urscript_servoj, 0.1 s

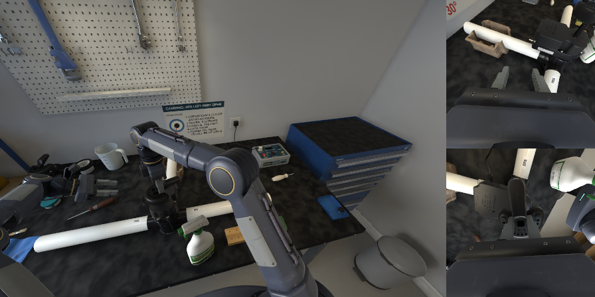R joints -39 57 2 48 -11 91 -67, 487 131 267, -11 4 -99, -93 -35 9, 26. L joints 37 48 12 55 28 80 71, 599 353 189, 27 -78 -57, -95 -32 0, 50. Torso joints 577. Base. Camera 59 -17 745, 77 -18 -61, -23 -97 0
servoj([-0.6870, 1.0035, 0.0328, 0.8368, -0.1862, 1.5868, -1.1698]) # right
rq_move(194) # right
servoj([0.6375, 0.8445, 0.2091, 0.9556, 0.4950, 1.3958, 1.2459]) # left
rq_move(139) # left
set_torso([0.577])
set_base([0.000, 0.000, 0.0000])

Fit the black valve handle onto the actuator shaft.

servoj([-0.6798, 1.0402, 0.0332, 0.7977, -0.1852, 1.5870, -1.1755]) # right
rq_move(254) # right
servoj([0.6381, 0.8430, 0.2096, 0.9576, 0.4952, 1.3961, 1.2451]) # left
set_base([0.000, 0.000, 0.0001])
